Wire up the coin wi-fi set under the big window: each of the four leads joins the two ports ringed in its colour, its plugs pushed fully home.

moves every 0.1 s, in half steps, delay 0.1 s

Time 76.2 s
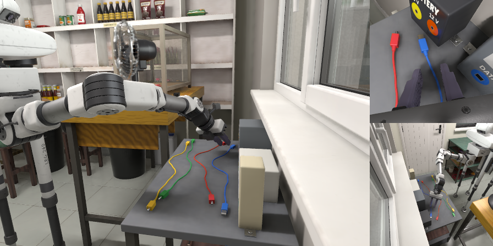C514 R539580489558572538573474437030e452517395

R520500525493494490500
R508498509
R501498501499498499500
R500500500
hold
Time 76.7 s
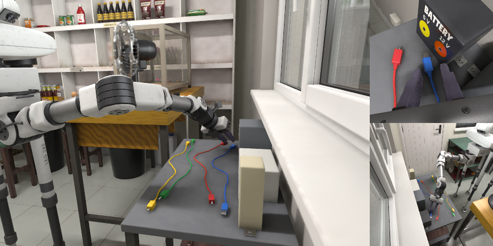C514 R544580495561570537574466442030e455518402

hold
R505510509501498499500
R511518517501494499500
R515526525500492500500
R515526525500492500500
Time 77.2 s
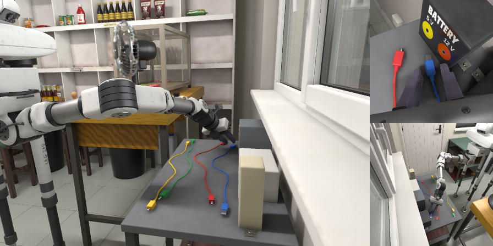C514 R545582498560570539575466444030e456520403

R511520517
R504512507500498500500
R501504501503498503500
R500504503505500509500
R499506501512500516500
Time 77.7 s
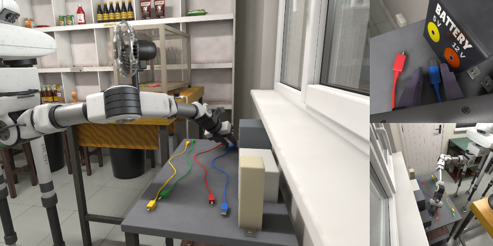C514 R547585501558570542578467446030e458525406

R497508503516500523500
R497510503520500528500
R496510504520500528500
R497510503515500522500
R497508503509500516500
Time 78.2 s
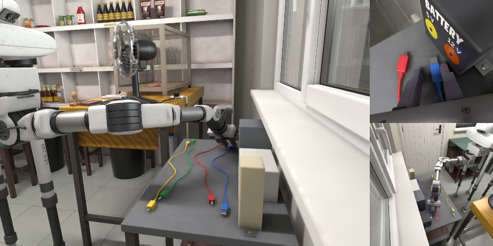C514 R546587501544574552582491443030e459533405

hold
hold
R498504504500500500500
hold
R498504504500500500471
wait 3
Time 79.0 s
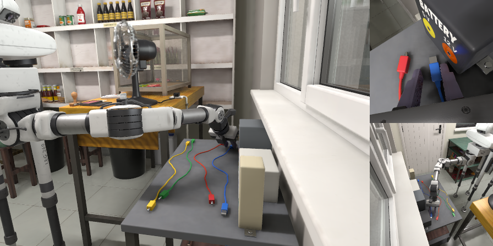C514 R546587501539574555582500443029e459536405

hold
R503504500
R503502500
R501492499500506500500
R503478497500514500500
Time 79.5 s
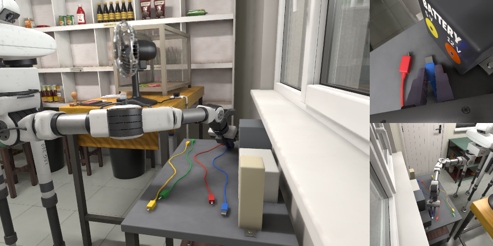C514 R546587502538574555582500443014e459536405

R500452494499524499500
R499438490499532499500
R496440479500536500500e483416499
R491456467500536500500
R489472459500536500500
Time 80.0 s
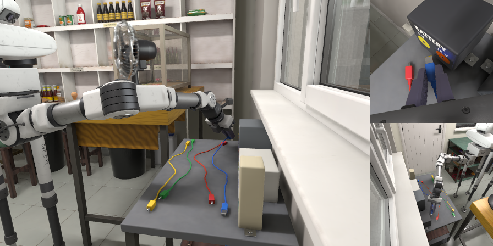C514 R546576499550574545567500426014e457521405

R487486454500538500500e482458487
R489494453500538500500e488482481
R487498454500536500500e492496480
R486500453500536500500e495502480
R486500453500536500500e498508483
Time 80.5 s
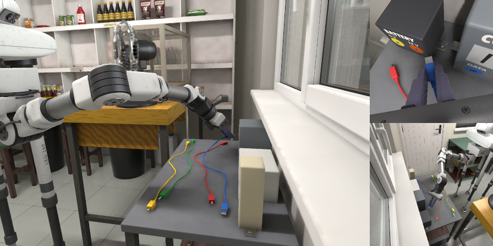C514 R542572486563574524536500407014e452512400

R487500454500536500500e501516483
R487502454500538500500e502518487
R488510461500538500500e506522495
R491518467500536500500e508518506
R494526479499534501500
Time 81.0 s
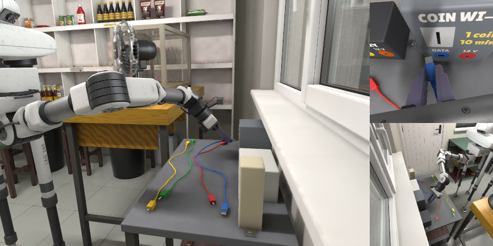C514 R539573475567574502503500400014e452516396

R495528489499534501500
R497522497500526500500
R500512497499516499500
R500504497499508499500
R499500501500502500500
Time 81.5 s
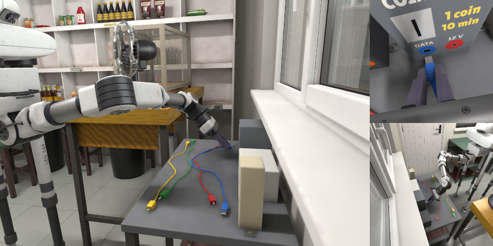C514 R538578472566574487481500402014e455518402

hold
hold
R507502499
R513504499501500501500
R516504499
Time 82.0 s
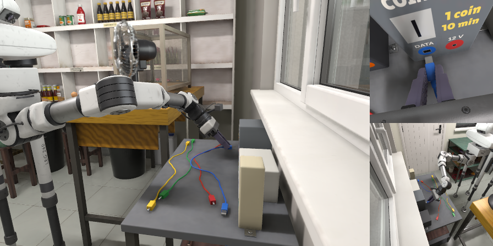C514 R539579472566574486480500402014e455518403

R516502499
R514500498
R514500495
R517500495
R524498494
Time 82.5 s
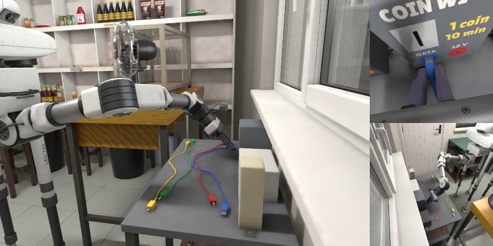C514 R543579472565575487480500402014e456520404

R530498494
R534498493
R531498492
R529498492
R517500495
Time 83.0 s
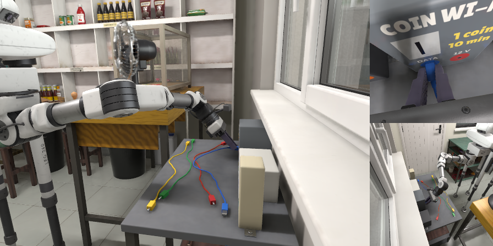C514 R545579471563576486479499402014e457521406

R506498497
R504498499
R504498499
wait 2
R504498499500500497516
hold
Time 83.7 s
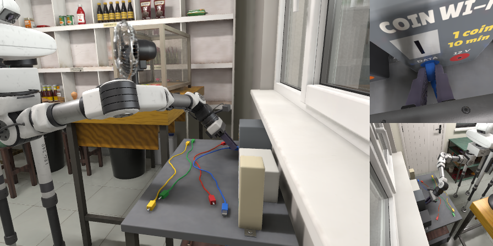C514 R545579471565575486479500402014e457521405

hold
hold
hold
hold
R499496501
R493488501500502500500
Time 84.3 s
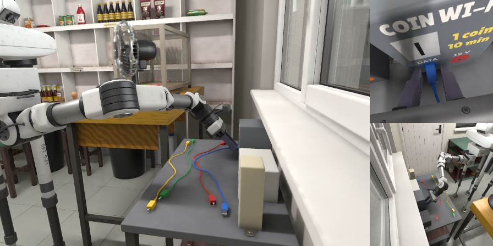C514 R545579471565574486479500402030e457521405

R486478497501510499500
R476470489504524499500
R471470469504534499500
R469480447504538499500
R470490421506540497500
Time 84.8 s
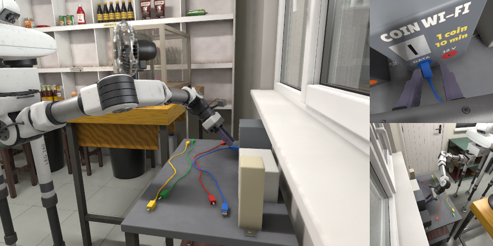C514 R541573468563574478465503406030e455517405

R470496404506540497500
R469498397504538496500
R469500394504538496500e476484451
R469502394503540497500
R468500396503540497500
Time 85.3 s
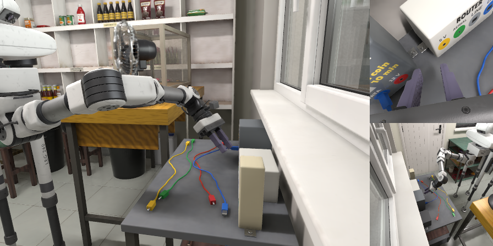C514 R533572443555574461435509425030e450513392

R468500399504540496500
R469500397503540494500
R468500396502540496500
R468500396502540496500
R472506397503540494500
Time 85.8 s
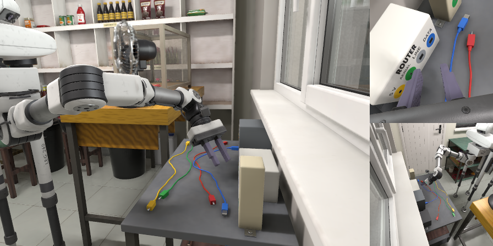C514 R525572416540574446412514454030e443512380

R478516400502538493500
R486526412500538494500
R494532432500538494500
R499530455500534497500
R501520477500522497500
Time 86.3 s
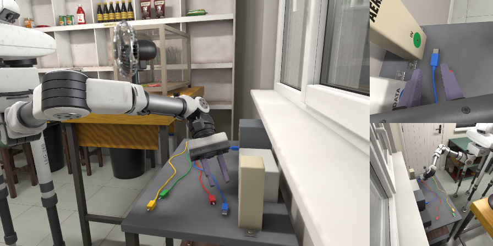C514 R521577391523573436403520488030e439515372

R502510493499512499500
hold
hold
hold
R500510492
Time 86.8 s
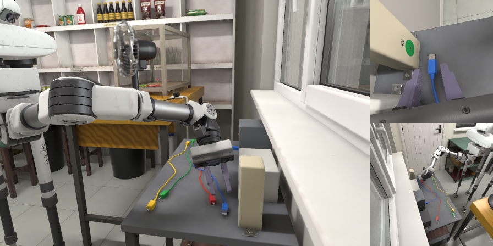C514 R521580388516573433402520499030e441518374

R503520483501498499500
R505528476
R504528477
R503522483
R502514493500498500500
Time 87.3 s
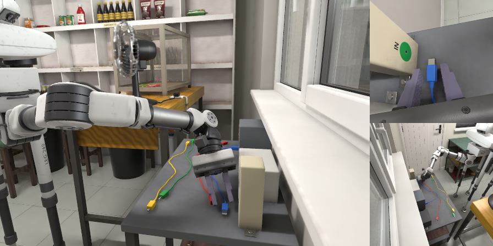C514 R522586384517573434402521498030e440520371

R497506497498498504500
R492502500498500510500
R487504501501500518500
R484506501501500527500
R483506499501500524500
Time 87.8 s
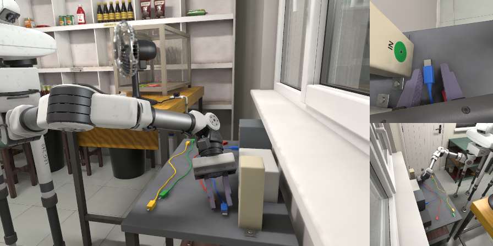C514 R520587383510574434401512497030e441521372

R489504500499500517500
R494502500500500508500
R499502501
hold
R500500500
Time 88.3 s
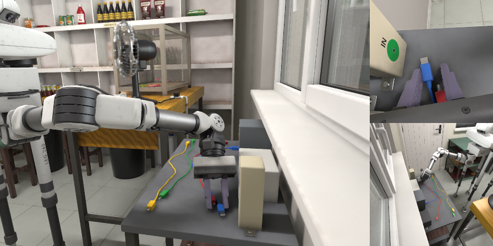C514 R518588383502574433400501497030e443522374

hold
R500500500500500500470
hold
hold
hold
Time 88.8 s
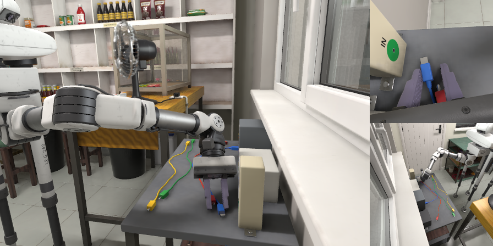C514 R518588383502575433400501497030e443522374

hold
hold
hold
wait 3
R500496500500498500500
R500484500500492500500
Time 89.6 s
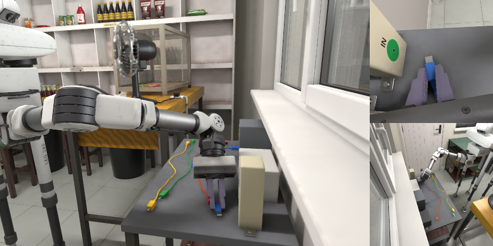C514 R518588383502575433400501497014e443522374

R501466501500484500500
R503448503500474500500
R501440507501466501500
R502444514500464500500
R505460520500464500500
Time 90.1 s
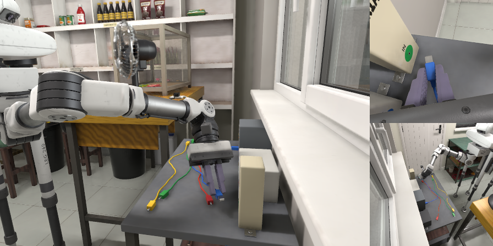C514 R519576384517575436403501476015e437515371

R508478526499462501500e478496480
R509490527500462500500e481512474
R508498529501464501500e481508477
R508500529500464500500e481504480
R508500529500462500500e482520475
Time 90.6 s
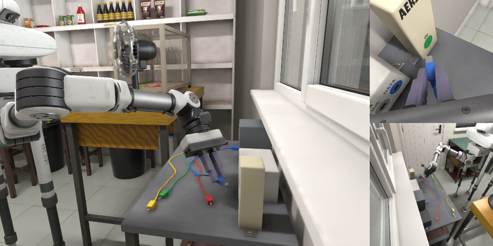C514 R520572391537575445417500444014e431512365

R508500529500462500500e483532470
R508502529500464500500e482522475
R509502530501464499500
R508500529501462501500
R506504527501462501500
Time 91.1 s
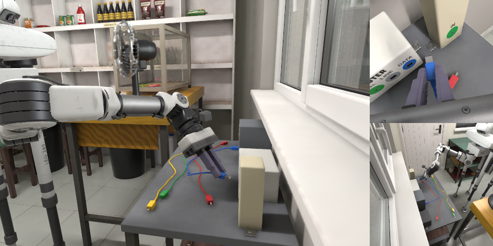C514 R522572398553574458438500422014e427517359

R505512523500462500500
R507522519501464499500
R504528513500464500500
R503528506500468500500
R501518501500476500500
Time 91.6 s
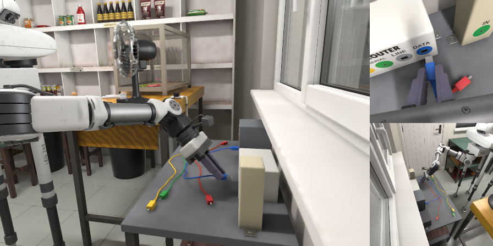C514 R524577404564574480471500404014e421521353

R500510500501486501500
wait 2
R500500500
hold
R503502500
R510504499499498499500
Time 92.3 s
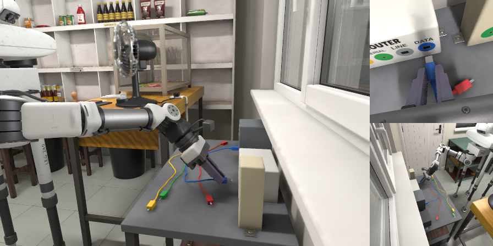C514 R524578404565575487479500402014e419523351

R516504496
R519504496
R519502496
R517500498
R516500496
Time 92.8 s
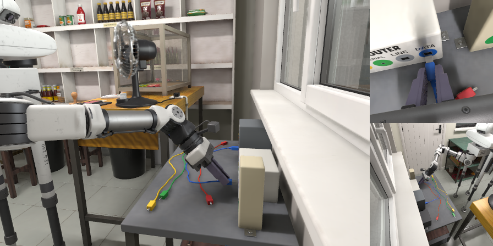C514 R527579404566574487480500402014e421524352

R520500495
R527502494
R531502492
R531502492
hold
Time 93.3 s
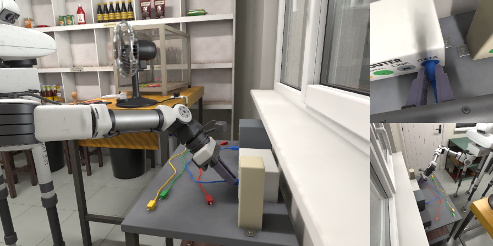C514 R531579403565575487480500402014e423525354

R524502494
R511502495
R503502497
R501502499
hold
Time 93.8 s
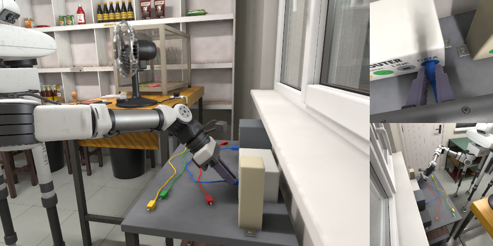C514 R531579403565575487481500402014e423525353

hold
R504502499500500500517
Re501496501
hold
hold
hold
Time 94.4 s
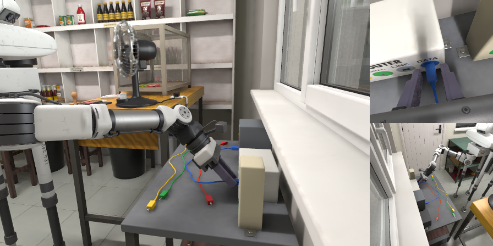C514 R532579403566574487480500402030e423525353

hold
R497496500
R494490503
R490480507500496500500
R487470515500488500500
R486468532500484500500
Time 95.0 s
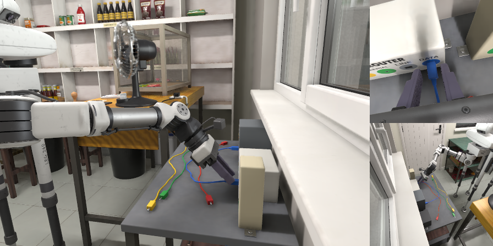C514 R530576403566574488482500402031e422523353

R491478555500480500500
R499488578500480500500
R506496594500480500500e537496528
R510498604500478500500e544496535
R511500605500478500500e547500538
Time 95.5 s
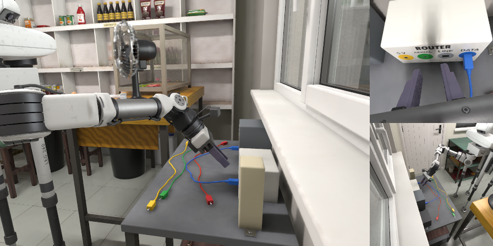C514 R529572422567574500501500400031e425521356

R509500606501478499500e548504542
R509502606500480500500
R511500605500480500500
R511500605500478500500
R509500606500478500500
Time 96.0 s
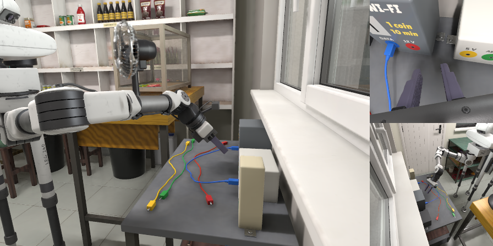C514 R531572451566574513520500402031e438522368

R509500606500480500500
R509500606501480499500
R510500604501478499500
R510500604500478500500
R508500605500478500500e535504569
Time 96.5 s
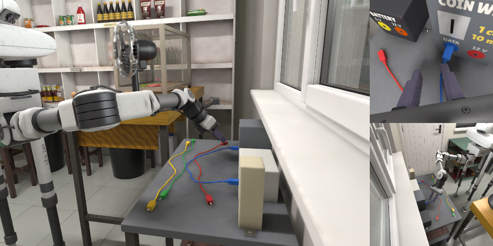C514 R533572479562574526539500408031e449524383

R511504605500480500500
R514514599500480500500
R516524590500480500500
R516532570503478500500
R513530546501480499500
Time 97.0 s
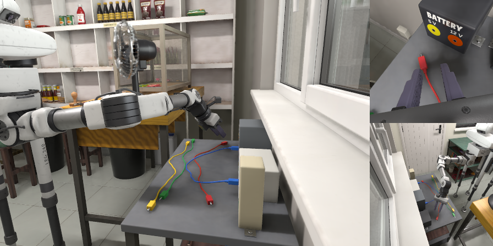C514 R536576505555575537556500417031e458528403

R508522523500486500500
R504512510
R501504501501498499500
hold
hold
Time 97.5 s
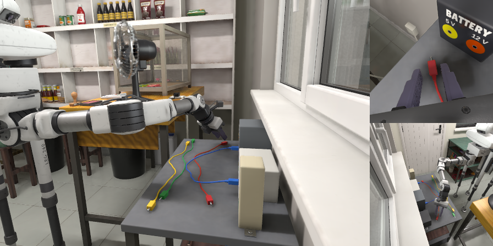C514 R538580509552574542563500422031e459533407

hold
R505510506499500501500
R511522512
R515532513500502500500
R517534512
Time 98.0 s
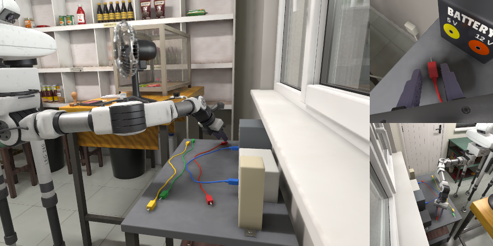C514 R539583511552574542563500422031e460534409

R510524510500502500500
R504514504
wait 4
R500502500500500500469
hold
hold
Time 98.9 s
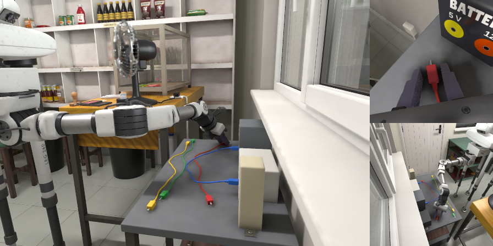C514 R541587513553574541562500421031e461538412

hold
hold
hold
R503494497500504500500
R503482497500510500500
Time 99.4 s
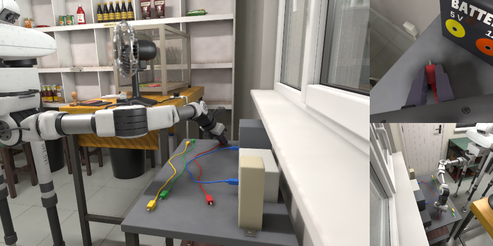C514 R541587513553574541562501421014e461538412

R501464499499518499500
R501444499499526499500
R503440492500532500500
R506448483500534500500
R508464479500536500500
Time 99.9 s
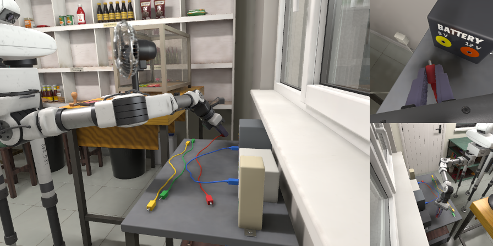C514 R541577512559574531546500411014e460530415

R508480476500536500500
R508490473499534499500
R508498471499534499500
R509504475500534500500
R509512478500534500500
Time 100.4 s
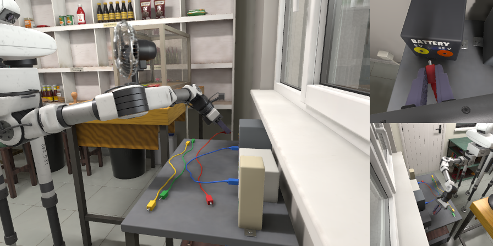C514 R544572504566574508512500401014e460525420

R509522483500534500500
R506528489500534500500
R504524496500530500500
R503516497499520499500
R501508499499510499500
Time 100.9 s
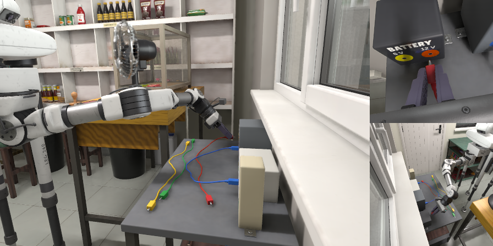C514 R546578501566575489483500401014e460528429

R501504499500504500500
hold
R500500500
hold
R503500500
R507502499
